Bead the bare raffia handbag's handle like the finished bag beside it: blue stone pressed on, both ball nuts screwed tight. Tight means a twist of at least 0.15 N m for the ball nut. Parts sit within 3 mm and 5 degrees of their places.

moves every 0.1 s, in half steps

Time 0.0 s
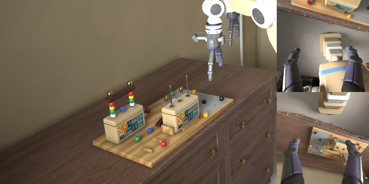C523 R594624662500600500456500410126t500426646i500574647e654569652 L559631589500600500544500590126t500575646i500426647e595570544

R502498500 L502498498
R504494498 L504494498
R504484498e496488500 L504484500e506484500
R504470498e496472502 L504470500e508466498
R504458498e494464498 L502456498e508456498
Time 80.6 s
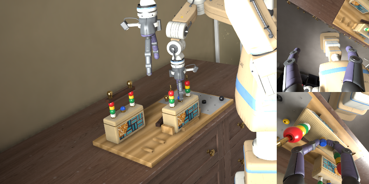C523 R528678639500600500499500400015t500484644i500516644e559581673 L500598532500600500520500598126t500575646i500426647e553533497

R502508498
R502512498
R502516498
R502520498
R502522498
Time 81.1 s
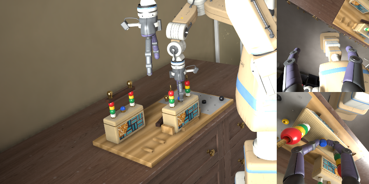C523 R528679639500600500499500400014t500484643i500516644e559582673 L501598532500600500520500598126t500575646i500426647e553534497

hold
hold
R502504498
R502492498
R502492498
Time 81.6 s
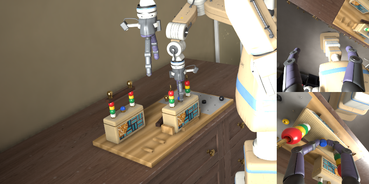C523 R528678639500600500499500400014t500485643i500516644e559582673 L500598532500600500520500598126t500575646i500426647e553534497

R502492496
hold
hold
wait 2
R502496498t500527485i500460475
R502494498500498500500t500510496i500484494
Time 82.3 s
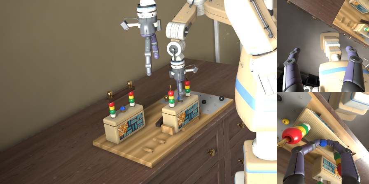C523 R528678639500600500499500400015t500484643i500516645e559582673 L500597533500600500520500598126t500575646i500426647e553533497

R500474498498490500500t500499500i500501500
R498456498496480500500t500497500i500503500
R486450504494470500500t500497499
R472458512492462500500t500496501i500505501
R462484524492460502500t500496501i500505501
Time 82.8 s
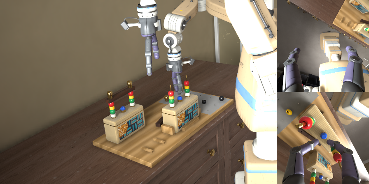C523 R525670640500600496517496402021t500481644i500518645e562577674 L500597532500600500520500598126t500575646i500426647e553533497

R462510532492462502500t500496502i500505501
R464520536492462502500
R468522538494460504500t500497501i500502501
R470526538494458506500e488530500
R476530534492460506500e488532500
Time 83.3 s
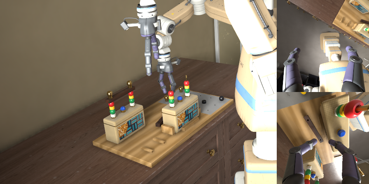C523 R514675650502599488555489417032t500475646i500524646e561582675 L500598532500600500520500598126t500575646i500426647e553533497

R480538528492462506500e486538498
R482546524494460506500e484546498
R490554516494460508500e486542496
R498558508492462508500e488540494
R502550500494470506500e490544496
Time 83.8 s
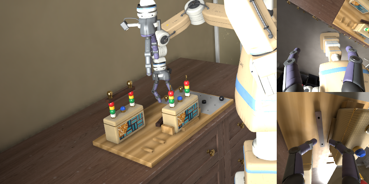C523 R510687656502598481580487441032t500475646i500524647e557593674 L500598532500600500520500598126t500575646i500426647e553533497

R504540496496480506500
R504522496498490504500
hold
hold
hold
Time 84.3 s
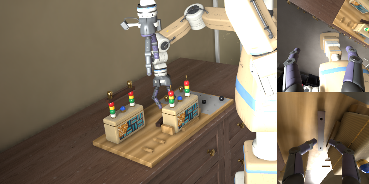C523 R510695656502598479587488452032t500475646i500524647e557598674 L500598532500600500520500598126t500575646i500426647e553534497

R502518498
R502538500500498500500
R502544500
R502538500t500505500i500494500
R502526498t500511500i500488500
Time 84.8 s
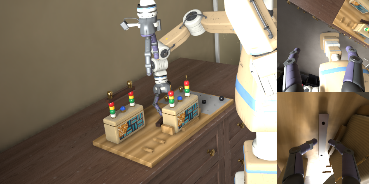C523 R510705656503598479587487453027t500478646i500522647e555604673 L500598533500600500520500598126t500575646i500426647e553534497

R502514498t500511500
Rt500509497i500486495
Rt500521489i500466480
Rt500533478i500451461
Rt500536476i500451460
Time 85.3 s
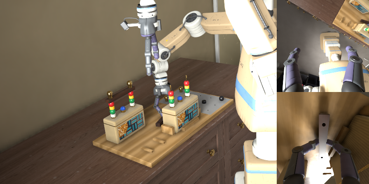C523 R510706656502598479587488453015t500484645i500515645e555605672 L500598533500600500520500598126t500575646i500426647e553534497

R504492496t500537475i500450460
R506468496500504500500t500536476
R508438494500508500500t500536477
R516414492502514500500
R524400488502518500500
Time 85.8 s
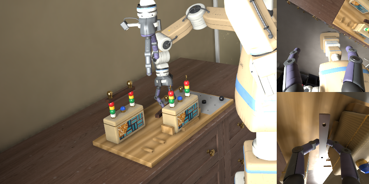C523 R512692655500598480583489446014t500484645i500515645e559598677 L500598532500600500520500598126t500575646i500426647e553534497

R530394484500520500500
R532394482498518498500e538442520
R534394484498516498500
R532394482500512498500
R534396480500506498500
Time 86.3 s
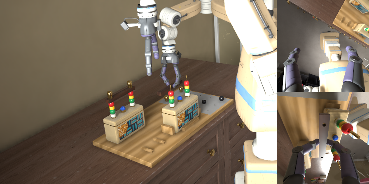C523 R520664651496598480575489434014t500484645i500515645e572584684 L500598532500600500520500598126t500575646i500426647e553534497

R536400476e528444498
R532422476e520448492
R526442476e514460492
R516468484e504482494
Re498494496
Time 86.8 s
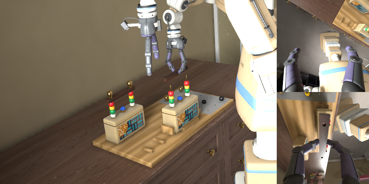C523 R527649647497598479574489434014t500484645i500515645e578573683 L500598532500600500520500598126t500575646i500426647e553533497

hold
hold
hold
hold
R502496494
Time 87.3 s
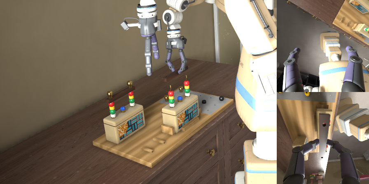C523 R527649647497598479575488434014t500484645i500515645e578573683 L500598532500600500520500598126t500575646i500426647e553533497

hold
hold
hold
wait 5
R508498482498498500500
R514498468498496502500
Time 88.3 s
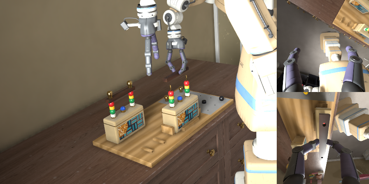C523 R528649645497598478575488435014t500484645i500515645e578573683 L500598533500600500520500598126t500575646i500426647e553533497

R514500470
R510504476
R506508486
R502512494
R502512498
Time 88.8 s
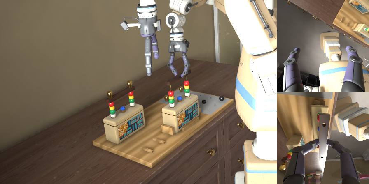C523 R529652641497598478576488436014t500484645i500515645e577574683 L500598532500600500520500598126t500575646i500426647e553533497

R502508498
R502508498
R502510498
R504516496
R504520496
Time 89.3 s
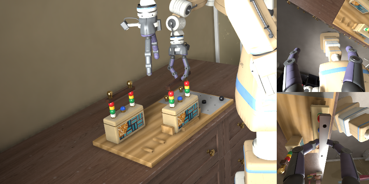C523 R529655641497598478576488436014t500485644i500515645e577576684 L500598532500600500520500598126t500575646i500426647e553533497

R504524498
R504526498t500528484i500458474
R504522498t500510496i500484494
R502510498t500499500i500501500
Rt500497500i500502500
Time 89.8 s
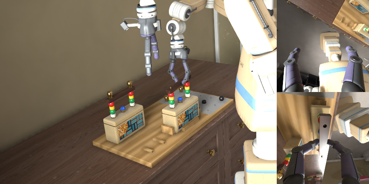C523 R529659641497598478576488436018t500483645i500518646e576578684 L500598533500600500520500598126t500575646i500426647e553533497

R504500496t500495500i500503499
Ri500502500
Ri500502500
R500496498i500503500
Rt500499501i500503500
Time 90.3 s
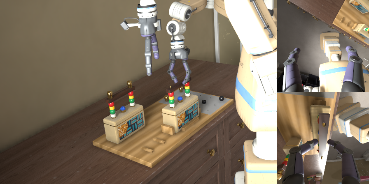C523 R529660641497598478576488436025t500479644i500520646e576578684 L500598532500600500520500598126t500575646i500426647e553533497

Rt500498501
Rt500498501i500502501
R504482502502496500500t500496501i500503501
R508458512502490502500
R514446534504482504500i500502500e528472502
R522448562506476504500e538472506
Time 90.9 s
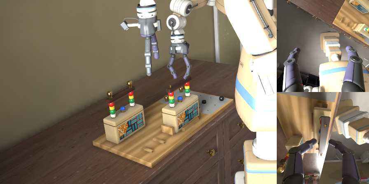C523 R530654643497598479579489440033t500474646i500524647e580575685 L500598532500600500520500598126t500575646i500426647e553533497

R526468584508472504500e542478508
R524498594508468504500e534494510
R518522596508466504500e522510512
R514538592508464504500
R512548588510464504500
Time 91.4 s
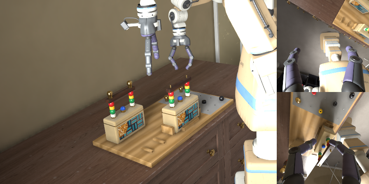C523 R535654670498599484595497468035t500474646i500525647e589575689 L500598533500600500520500598126t500575646i500426647e553533497

R510554586512464504500
R510560586512462504500
R508560584510462504500e488534506
R508562586510462502500e484542506
R508562586510464502500e478544504
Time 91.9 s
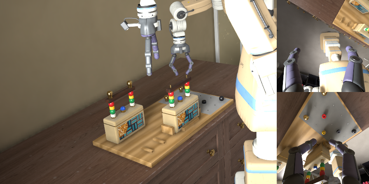C523 R537670694500600491600501503035t500474646i500525647e588584691 L500598532500600500520500598126t500575646i500426647e553534497

R506560582510466502500e476544502
R504558584510466502500e468550498
R504558588510466502500e458552492
R504558588508468502500e444556482
R502550578506474500500e428564468
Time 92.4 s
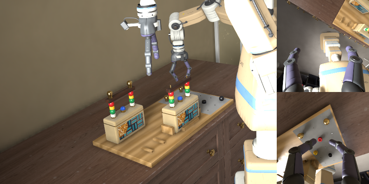C523 R537687718500600497594501533035t500474646i500525647e578596689 L500598532500600500520500598126t500575646i500426647e553533496

R500538560506482500500e428566462
R498520536506488502500e450552468
R500504516e474528482
R502498500
hold
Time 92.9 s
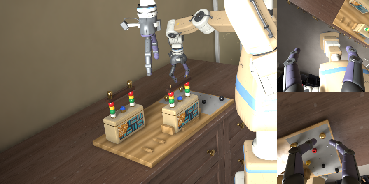C523 R537692728500600499590500543035t500474646i500525647e568606683 L500598532500600500520500598126t500575646i500426647e553533496

hold
R502518496
R502538496
R502542496
R504538496t500506500i500494500
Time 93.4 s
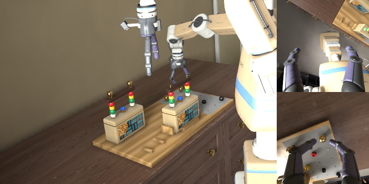C523 R536698728500600500591500542035t500474646i500525647e566612681 L500598532500600500520500598126t500575646i500426647e553533497

R504526494t500502499i500497499
R504512494t500507498i500489497
R504502496t500505500i500495500
Rt500503501i500497501
R502496496t500501500i500498500
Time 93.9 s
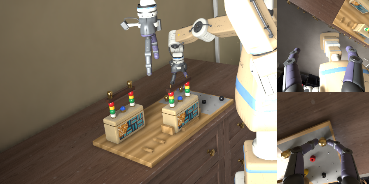C523 R536704728500600500591500542022t500480646i500519646e566616680 L500598532500600500520500598126t500575646i500426647e553533496

Rt500506497i500488495
Rt500513494i500479490
R502492492t500514494i500479491
R500476476t500515494i500479491
R496458454500502500500
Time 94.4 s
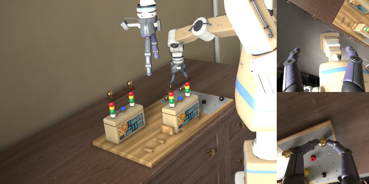C523 R536703727500600500591500542019t500481645i500517645e567613681 L500598533500600500520500598126t500575646i500426647e553533496

R488446428
R484438412500498500500
R482436406500492500500
R480440404500484498500e514460510
R482442406498474498500e500458498 Le498500506
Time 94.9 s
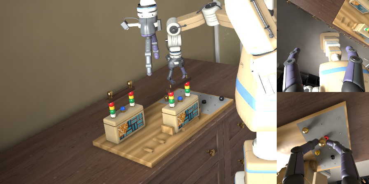C523 R531688705499600501588500547019t500481645i500517645e579599690 L500598532500600500520500598126t500575646i500426647e553534497

R484442406498464498500e496456496
R484440408498456500500e486448488
R486438408498450498500
R486436410498448498500e476454480
R486438410498448498500e470452474
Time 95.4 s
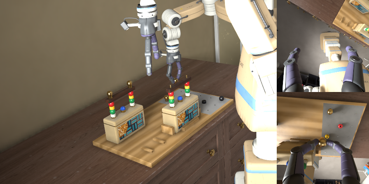C523 R527674683499600501565500576019t500481645i500517645e577586687 L500598532500600500520500598126t500575646i500426647e553533497

R486436410498448498500e470448470
R488438410498446498500e470444464
R488440408498444498500e468448460
R486442408498446500500e468448454
R486446402498448500500e468446448
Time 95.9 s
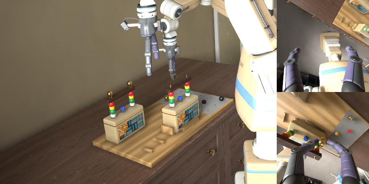C523 R523656657500600500515500599019t500481645i500517645e570571678 L500598532500600500520500598126t500575646i500426647e553533497

R488452400500450498500e464454444
R490458398500454498500e462466444
R490466400498458500500e464474444
R494478420498468500500
R496486438498478500500
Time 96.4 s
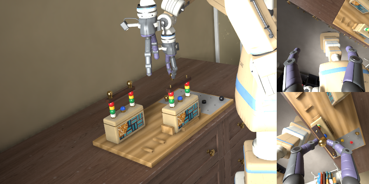C523 R520647632500600501474499597019t500481645i500517645e562562663 L500598532500600500520500598126t500575646i500426647e553533497

R500492466498488500500
hold
hold
hold
hold
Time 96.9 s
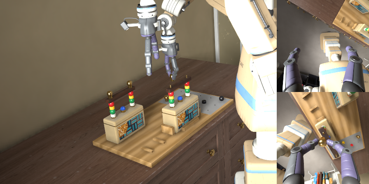C523 R520646628500600500469500595019t500481645i500517645e560561661 L500598532500600500520500598126t500575646i500426647e553533497

hold
hold
R502498500
hold
hold
hold
R502496498
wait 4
R500498498
R498502498
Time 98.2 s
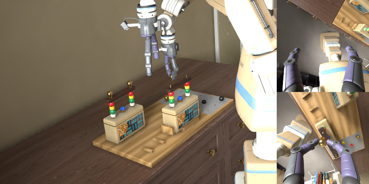C523 R519646628500600500469500595019t500481645i500517645e560561661 L500598532500600500520500598126t500575646i500426647e553533497

R496506498
R494506496
R494506496
R496504496
R496504496
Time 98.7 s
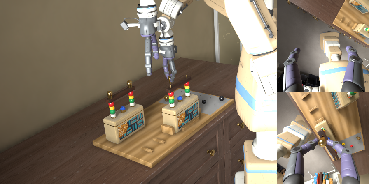C523 R518649627500600500469500595019t500481645i500517645e559563660 L500598532500600500520500598126t500575646i500426647e553533497

R498506496
R500508496
R502508498
R502508498
R502508498
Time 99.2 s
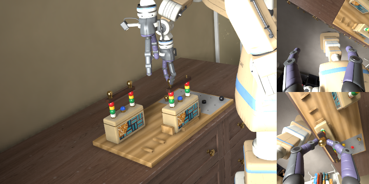C523 R517651627500600500469500595019t500481645i500517645e557564660 L500598532500600500520500598126t500575646i500426647e553533497

R502508498
R502508500
hold
R502496498
hold
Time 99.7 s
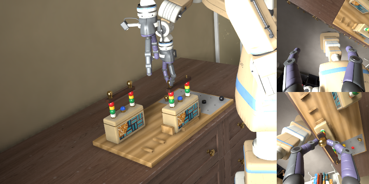C523 R517653627500600500469500595019t500481645i500517645e557565660 L500598532500600500520500598126t500575646i500426647e553533497

hold
hold
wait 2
R502498500500548500500
R504498500500598500500
R504498500500614500500e498502498
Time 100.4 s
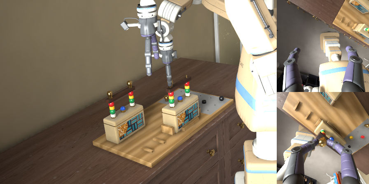C523 R517653627500600500515500599019t500481645i500517645e556567661 L500598532500600500520500598126t500575646i500426647e553533497

R504498500500614500500
R504498500502616500500e498500498
R504498500500616500500e498496496
R506498500500616500500
R506498500500616500500e498502498
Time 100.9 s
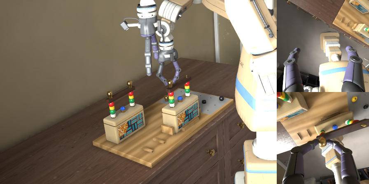C523 R517653628500600500594500533019t500481645i500517645e557566661 L500598532500600500520500598126t500575646i500426647e553533497

R506498500500616500500e500498496
R506498498500614500500
R506498498500616500500e496502496
R506498498500618498500
R504498498500616498500e494506498
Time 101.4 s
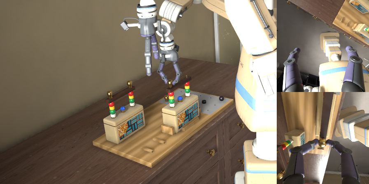C523 R518653627500600500573500432019t500481645i500517645e557566661 L500598532500600500520500598126t500575646i500426647e553533497

R504498498500618500500e498496494
R504498496500614500500
R504498496500614500500e494506498
R504498498500614500500e498496494
R502498498500614500500
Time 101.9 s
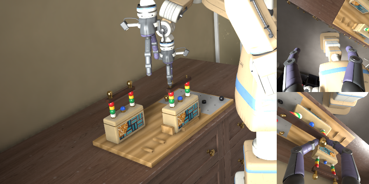C523 R518653627500600500475500403019t500482645i500517645e557566661 L500598532500600500520500598126t500575646i500426647e553533497

R502498496500616500500e494506496
R502498498500618500500e496498492
R502498498500618500500
R502498498500618500500
R500498498500616500500e496502496
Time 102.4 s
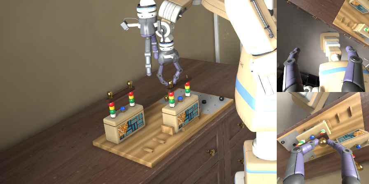C523 R517653626500600500406500467019t500482645i500517645e556567661 L500598532500600500520500598126t500575646i500426647e553533497

R500498500500610500500t500511496i500484494e500494494
R502498498500572500500t500504499i500494499
R502498498500522500500t500499500i500501500
R502498498500458500500t500497500i500503500
R504498498500408500500t500497500
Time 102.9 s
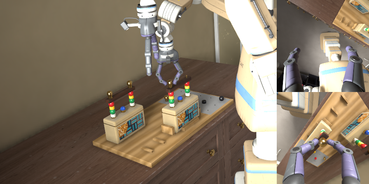C523 R517653627501600500400500506023t500480645i500519646e556566660 L500598532500600500520500598126t500575646i500426647e554533497

R504496500500386500500e506482492
R502494500500380500500
R502494500500380500500i500501500
R504496500500382500500t500499500i500502500e504486492
R504498500498384500500t500498501i500503501
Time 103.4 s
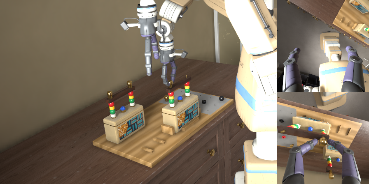C523 R517653627500600500459500409027t500477645i500522646e558562658 L500598532500600500520500598126t500575646i500426647e553533497

R502496500500380500500i500503501
R502496498500382500500t500498501
R502496498500384500500t500499500
R502498498500382500500e496506502
R502498498500382500500
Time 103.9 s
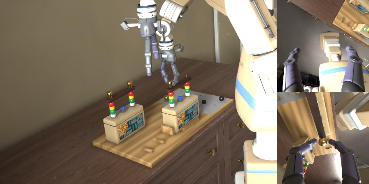C523 R517653627500600500563500422032t500475646i500524646e559560657 L500598532500600500520500598126t500575646i500426647e553533497

R502498498500380500500e498504500
R502496498500382500500
R504498498500382500500
R502498498500382502500e496506502
R502498500500380502500
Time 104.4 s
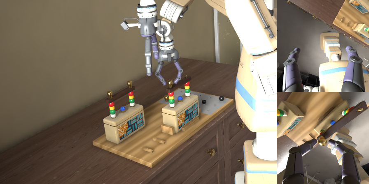C523 R517653627500600500597500523032t500475646i500524646e559560657 L500598532500600500520500598126t500575646i500426647e554533497

R502498500500382500500e496506502
R502496498500382500500
R502496498500382500500
R504496498500382500500e496504500
R504498498500384500500
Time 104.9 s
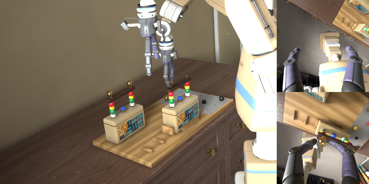C523 R517652627500600500535500594032t500475646i500524646e559560657 L500598532500600500520500598126t500575646i500426647e553533497

R502498500500380500500e496506500
R502498498500382500500
R502498498500384500500
R502496498500390500500t500506500i500494500
R502496498500426500500t500512500i500488500
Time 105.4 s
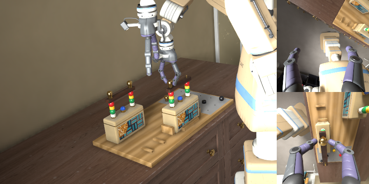C523 R517653627500600500433500574030t500476646i500523647e559559656 L500598532500600500520500598126t500575646i500426647e553533497

R502496498500468500500t500506500i500494500
Rt500503499i500493498
Rt500508496i500484493
Rt500514493i500477489
hold
Rt500516494i500476490
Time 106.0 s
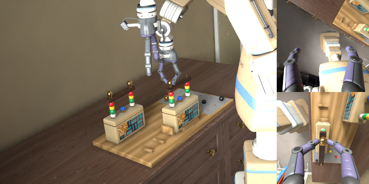C523 R517653627501600500423500564019t500482645i500518646e559558656 L500598532500600500520500598126t500575646i500426647e553533497

hold
hold
R502496496
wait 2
R502496496500548502500
R502496496500598502500
R502496496500614500500
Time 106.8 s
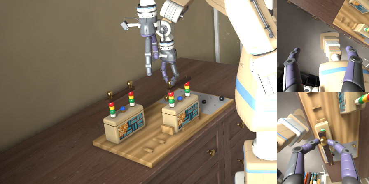C523 R517653627500600500460500591019t500483646i500518646e559560657 L500598532500600500520500598126t500575646i500426647e553533497

R502496496500618500500
R502496496500618500500
R504496496500616500500
R504496496500618500500
R502496498500616500500e494510502
